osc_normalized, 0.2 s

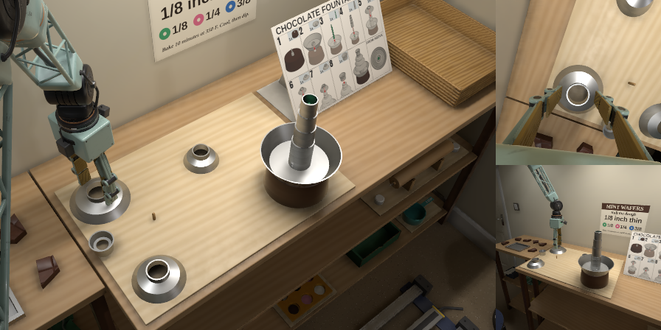R 622 499 67, 0 0 -100, 0 -100 0, 86. Base. Camera 153 -297 1187, 52 37 -77, 62 -79 4

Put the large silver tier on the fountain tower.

[0.000, -0.001, -0.029, 0.000, 0.000, 0.000, 0.02, 0.000, 0.000, 0.000]
